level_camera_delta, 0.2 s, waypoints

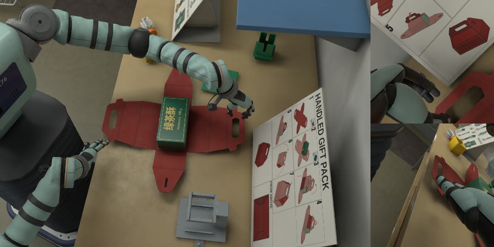R -308 1039 465, -4 100 1, 40 1 92, 25, tips 47 87 62, 23 121 81, 3 129 86. L 150 1007 628, -8 100 2, -99 -8 9, 28, tips 13 -19 105, 18 -58 105, 3 -59 105. Base. Camera 1090, -2 86 51, 100 2 0

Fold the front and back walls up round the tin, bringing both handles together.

R497532499500500499501t499500500i500499501m500500500 L510518498500500502502t500501500i500498500m500500500 B500499501
